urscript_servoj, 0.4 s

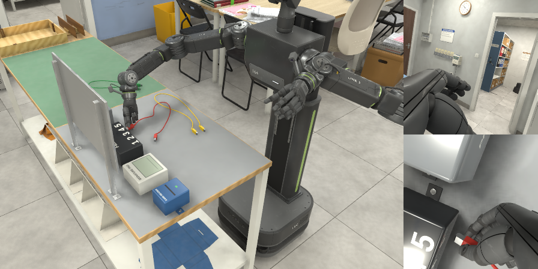R joints 68 50 -78 64 105 -59 114, 634 -284 44, 37 84 -39, -6 -40 -92, 9, tips 15 38 104, 17 59 106, 2 58 104, -8 32 49, -18 31 46. L joints -13 86 40 138 39 -67 120, 487 339 398, 81 -35 -46, -52 -79 -32, 81, tips 13 10 103, 18 -89 104, 3 -89 105, -11 -90 102, -24 -88 86. Torso joints 675. Base. Camera 1154 872 912, -50 -63 -60, -79 62 1
servoj([1.1926, 0.8739, -1.3644, 1.1162, 1.8264, -1.0366, 1.9950]) # right
rq_move(228) # right
set_thumb([0.015, 0.038, 0.104]) # right
set_index([0.017, 0.059, 0.106]) # right
set_middle([0.002, 0.058, 0.104]) # right
set_ring([-0.008, 0.032, 0.049]) # right
set_little([-0.018, 0.031, 0.046]) # right
servoj([-0.2315, 1.5079, 0.7012, 2.4069, 0.6862, -1.1743, 2.0974]) # left
rq_move(0) # left
set_thumb([0.013, 0.010, 0.103]) # left
set_index([0.018, -0.089, 0.104]) # left
set_middle([0.003, -0.089, 0.105]) # left
set_ring([-0.011, -0.090, 0.102]) # left
set_little([-0.024, -0.088, 0.086]) # left
set_torso([0.675])
set_base([0.000, 0.000, 0.0000])

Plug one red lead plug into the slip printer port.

servoj([1.1515, 0.9022, -1.3342, 1.1529, 1.8258, -0.9488, 1.8996]) # right
rq_move(255) # right
set_thumb([0.016, 0.046, 0.101]) # right
set_index([0.017, 0.054, 0.105]) # right
set_middle([0.002, 0.055, 0.103]) # right
set_ring([-0.008, 0.032, 0.050]) # right
set_little([-0.018, 0.032, 0.046]) # right
set_base([0.000, 0.000, -0.0001])
